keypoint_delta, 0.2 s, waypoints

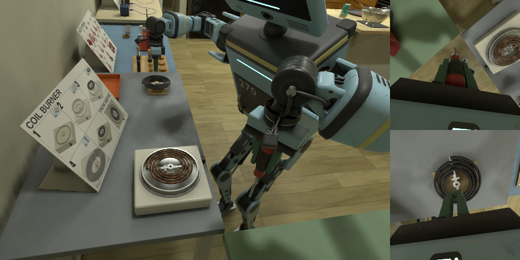R -156 563 1147, -1 100 -2, -18 1 98, 10. L 187 395 372, 0 100 0, -76 0 66, 29. Base. Camera 681, 5 64 77, 100 -8 0

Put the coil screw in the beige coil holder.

R500534501499500506501500498 L500502499522499482479499519 B500500500
